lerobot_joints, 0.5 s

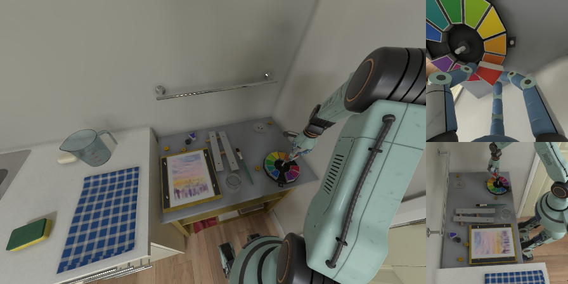R joints 40 31 104 7 37 18, 362 -331 77, 1 -3 -100, 45 -89 3, 35, tips 0 -47 147, 12 8 148, -11 8 147. Torso joints 275. Base. Camera 46 191 700, 61 -16 -78, -25 -97 0
{"j1.pos": 40.5, "j2.pos": 31.4, "j3.pos": 104.2, "j4.pos": 6.6, "j5.pos": 36.9, "j6.pos": 18.0, "grip.pos": 24, "thumb_x.pos": 0.0, "thumb_y.pos": -47.4, "thumb_z.pos": 146.6, "index_x.pos": 11.6, "index_y.pos": 8.3, "index_z.pos": 147.6, "middle_x.pos": -11.4, "middle_y.pos": 8.3, "middle_z.pos": 147.2, "t1.pos": 275.3, "forward.pos": 0.0, "left.pos": 0.0, "turn_left.pos": 0.0}

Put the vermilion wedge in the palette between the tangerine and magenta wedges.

{"j1.pos": 42.6, "j2.pos": 31.7, "j3.pos": 107.8, "j4.pos": 7.0, "j5.pos": 33.1, "j6.pos": 41.0, "grip.pos": 14, "thumb_x.pos": 0.0, "thumb_y.pos": -38.8, "thumb_z.pos": 145.7, "index_x.pos": 10.8, "index_y.pos": 2.8, "index_z.pos": 146.3, "middle_x.pos": -10.0, "middle_y.pos": 2.8, "middle_z.pos": 146.1, "t1.pos": 275.3, "forward.pos": 0.0, "left.pos": 0.0, "turn_left.pos": 0.0}
